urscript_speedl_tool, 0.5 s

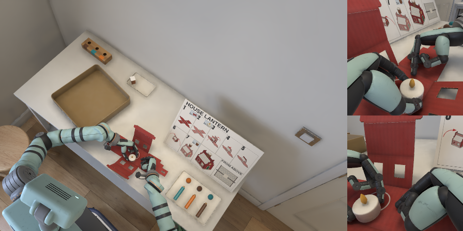R -48 1538 462, -62 66 42, 56 0 83, 0, tips 18 37 68, 14 40 104, 5 36 63. L -98 1531 474, 28 71 -64, -91 0 -40, 18, tips 13 -17 104, 14 -59 105, 5 -37 55. Base. Camera 1549, 6 91 42, 100 -7 0

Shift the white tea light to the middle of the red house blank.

speedl(in_tool([0.000, 0.000, 0.000, 0.00, 0.00, 0.00]), a=5) # right
rq_move(255) # right
set_thumb([0.000, 0.000, 0.000]) # right
set_index([0.000, 0.001, 0.001]) # right
set_middle([0.000, 0.000, 0.000]) # right
speedl(in_tool([-0.013, -0.028, -0.017, 0.00, 0.00, 0.00]), a=5) # left
rq_move(244) # left
set_thumb([0.000, 0.000, 0.000]) # left
set_index([0.000, 0.000, 0.000]) # left
set_middle([0.000, 0.000, -0.003]) # left
set_base([0.000, 0.000, 0.000])
